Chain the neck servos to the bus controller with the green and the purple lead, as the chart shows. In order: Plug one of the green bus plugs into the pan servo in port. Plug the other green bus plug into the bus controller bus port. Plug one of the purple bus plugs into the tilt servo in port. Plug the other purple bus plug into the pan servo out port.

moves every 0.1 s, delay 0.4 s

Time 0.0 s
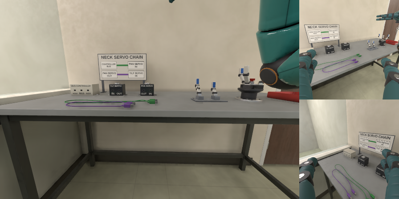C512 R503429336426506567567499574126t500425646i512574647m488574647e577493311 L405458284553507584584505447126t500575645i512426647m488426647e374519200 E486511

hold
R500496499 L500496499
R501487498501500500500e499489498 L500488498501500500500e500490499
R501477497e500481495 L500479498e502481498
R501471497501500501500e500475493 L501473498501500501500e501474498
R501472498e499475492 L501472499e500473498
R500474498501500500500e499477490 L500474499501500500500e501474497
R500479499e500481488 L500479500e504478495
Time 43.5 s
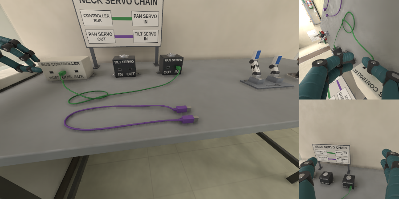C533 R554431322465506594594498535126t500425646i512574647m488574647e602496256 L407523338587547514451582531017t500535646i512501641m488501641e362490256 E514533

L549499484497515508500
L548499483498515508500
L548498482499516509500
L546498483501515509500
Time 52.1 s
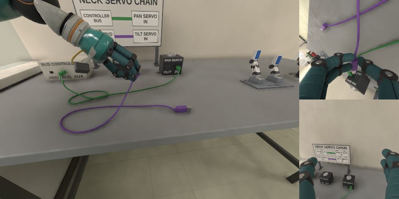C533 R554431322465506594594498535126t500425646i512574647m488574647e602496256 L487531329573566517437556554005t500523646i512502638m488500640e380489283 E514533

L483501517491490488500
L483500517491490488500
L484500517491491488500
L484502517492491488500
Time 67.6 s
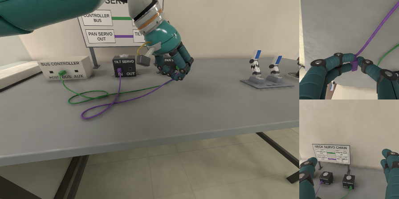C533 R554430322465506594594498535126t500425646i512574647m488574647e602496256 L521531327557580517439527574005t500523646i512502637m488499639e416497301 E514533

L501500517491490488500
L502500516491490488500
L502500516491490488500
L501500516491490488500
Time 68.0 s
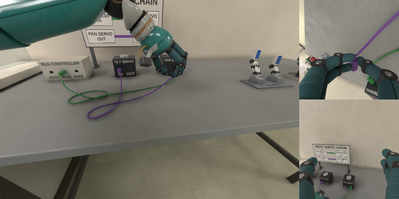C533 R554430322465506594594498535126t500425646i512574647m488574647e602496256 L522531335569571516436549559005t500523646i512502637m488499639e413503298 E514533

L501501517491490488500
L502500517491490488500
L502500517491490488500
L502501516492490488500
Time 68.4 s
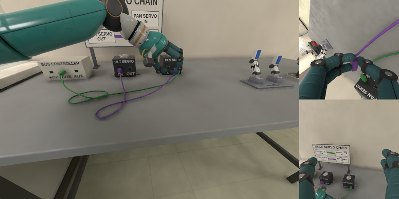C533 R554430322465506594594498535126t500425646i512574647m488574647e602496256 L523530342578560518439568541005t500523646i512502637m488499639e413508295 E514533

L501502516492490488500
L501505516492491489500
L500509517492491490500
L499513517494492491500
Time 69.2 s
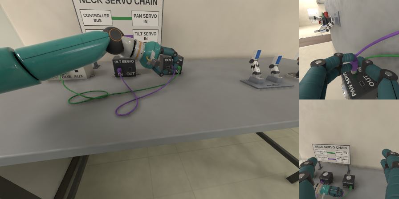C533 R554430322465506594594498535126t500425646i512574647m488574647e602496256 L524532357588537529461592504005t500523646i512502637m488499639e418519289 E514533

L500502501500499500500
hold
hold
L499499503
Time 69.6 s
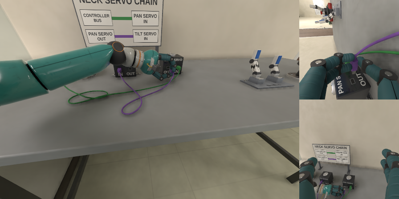C533 R554430322465506594594498535126t500425646i512574647m488574647e602496256 L524537363589531533468595496005t500523646i512502637m488499639e422522287 E514533

L498499506
L498499508501499500500
L498499509
L498499510502499501500
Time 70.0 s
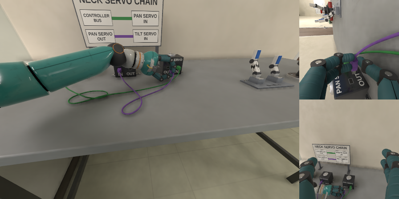C533 R554430322465506594594498535126t500425646i512574647m488574647e602496256 L524538363589531534468595496005t500523646i512502637m488499639e422522287 E514533

L498499510
L498499508
L499500506
L500500504
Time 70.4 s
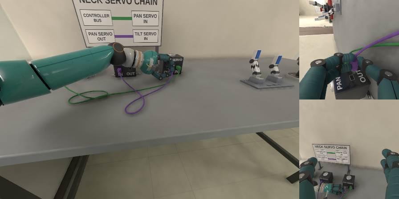C533 R554430322465506594594498535126t500425646i512574647m488574647e602496256 L523537366589531535468595496005t500523646i512502637m488499639e424522288 E514533

L500500503
L500500503
L501501503
L500500503
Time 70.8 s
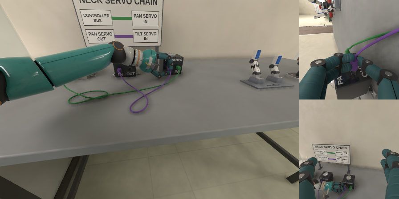C533 R554430322465506594594498535126t500425646i512574647m488574647e602496256 L522537370588531536467595498005t500523646i512502637m488499639e425520290 E514533

L499500504
L499500505
L499500505
hold
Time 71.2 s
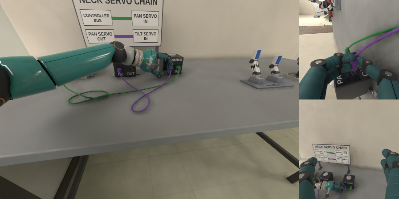C533 R554430322465506594594498535126t500425646i512574647m488574647e602496256 L522537371588531535467595498005t500523646i512502637m488499639e427520290 E514533

L499500503
hold
hold
L499500505
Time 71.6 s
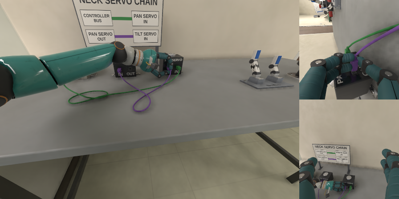C533 R557433317464506593593498536126t500425646i512574647m488574647e606499252 L524540367588531536468595497005t500523646i512502637m488500639e430523285 E514533

L498500507
L497500509
L497500510
L497500512
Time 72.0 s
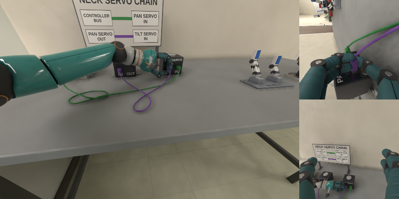C533 R554430322465506594594498535126t500425646i512574647m488574647e602496257 L522537372588531535467595497005t500523646i512502637m488500639e427519291 E514533

L496499513
L496499512
L496499514i500506498m500508498
Li500509497m500510498
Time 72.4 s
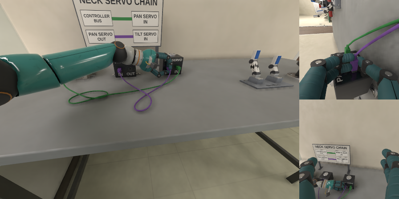C533 R557433317464506593593498536126t500425646i512574647m488574647e606499252 L524540369588532536467595497005t500523646i512502637m488499639e432522286 E514533

L496500513i500511496
L497500509m500511497
L498500505i500512494m500513494
L500500501i500513493m500515492
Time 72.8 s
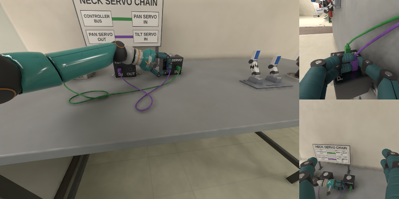C533 R557433317464506593593498536126t500425646i512574647m488574647e606499253 L524540370588532534467594496005t500523646i512502637m488499639e433521287 E514533

L501500499
L501500499
Li500505496m500506494
Li500507494m500507494
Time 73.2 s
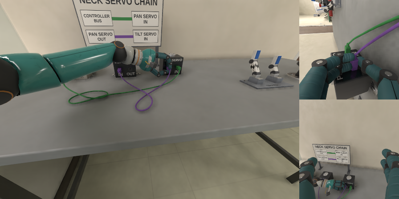C533 R557433317464506593593498536126t500425646i512574647m488574647e606499252 L523540369588531536468595496005t500523647i512502638m488500641e432522286 E514533

Li500508493m500509493
Lt500498498i500506496
Lt500517499i500505498m500513494
L500499499i500504500m500512495
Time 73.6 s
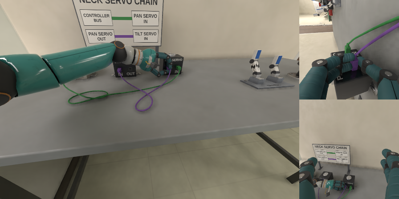C533 R554430322465506594594498535126t500425646i512574647m488574647e603496256 L522537374588531536467595497005t500523647i512502638m488499640e428519291 E514533

Lt500517498i500501503m500510497
Lt500509499i500497503m500505500
Lt500500501i500496502m500501502
Lt500495501m500497503
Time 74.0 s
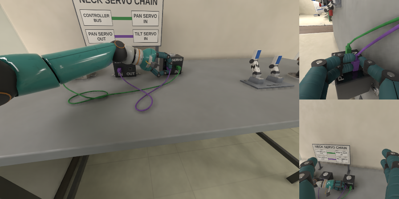C533 R554430322465506594594498535126t500425646i512574647m488574647e602496256 L522536374588531536468595498009t500530646i512505636m488503638e428519291 E514533

Lm500493502
Lm500491501
Lt500498500m500492499
hold
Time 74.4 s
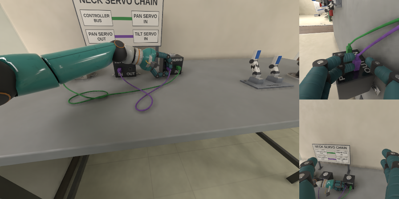C533 R554431322465506594594498535126t500425646i512574647m488574647e603496256 L522536374588531536468595498020t500541646i512502639m488504640e428519291 E514533

L500500500m500502499
Lm500505500
Lt500494499i500479506m500485505
L496500499t500501499i500469507m500468506
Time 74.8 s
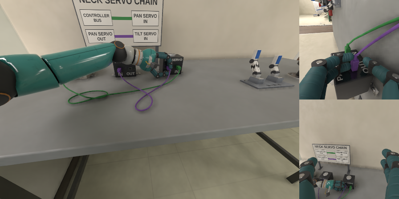C533 R554430322465506594594498535126t500425646i512574647m488574647e602496256 L522537374588531536467595498021t500536646i512501640m488496641e428519291 E514533

L492499496i500472506m500469505
L487495492i500478502
L485490488e475499495
L487485482
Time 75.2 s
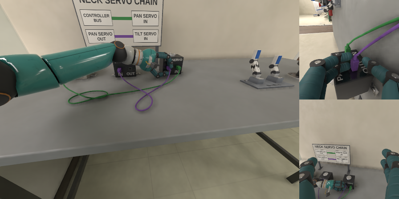C533 R554430322465506594594498535126t500425646i512574647m488574647e602496256 L522537373588531536467595498025t500533646i512492643m488491643e428519291 E514533

L490479477m500498500
L493473474
L496467473
L498464474
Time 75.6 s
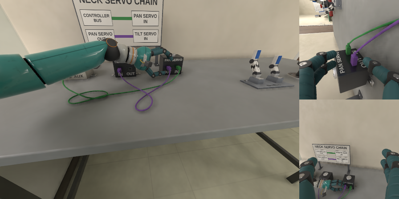C533 R554430322465506594594498535126t500425646i512574647m488574647e602496256 L516534369588531536467594497054t500537645i512466647m488466647e421520289 E514533

L499463478
L500470485
L501481491
L501491496
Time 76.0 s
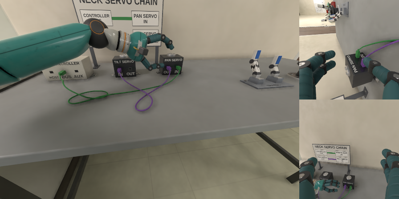C533 R554430322465506594594498535126t500425646i512574647m488574647e602496256 L513521358588531536467594497055t500537645i512464647m488465647e409517287 E514533

L500497499
hold
hold
hold
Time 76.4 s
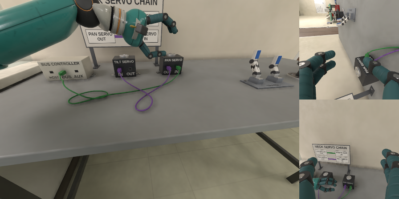C533 R554431322465506594594498535126t500425646i512574647m488574647e602496256 L513510352588531536467594497055t500537645i512464647m488465647e405513288 E514533

L500500500
hold
hold
hold
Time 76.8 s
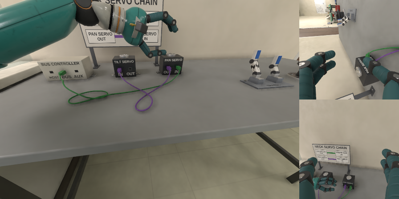C533 R554431322465506594594498535126t500425646i512574647m488574647e602496256 L513510352588531536467595497055t500537645i512464647m488465647e405513288 E514533

hold
hold
hold
hold
